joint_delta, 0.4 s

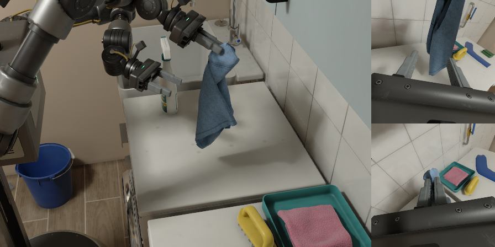R joints 145 -12 -134 86 -79 1 26, 649 -133 425, 75 -52 -41, -57 -82 -1, 7. L joints 91 27 -97 132 -17 -67 110, 537 -16 246, 79 -58 -21, -59 -81 0, 59. Torso joints 703. Base. Camera 389 -1177 995, 12 79 -61, 98 -18 -3

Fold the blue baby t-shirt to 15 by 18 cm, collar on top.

R500500500500500500500501 B500500500
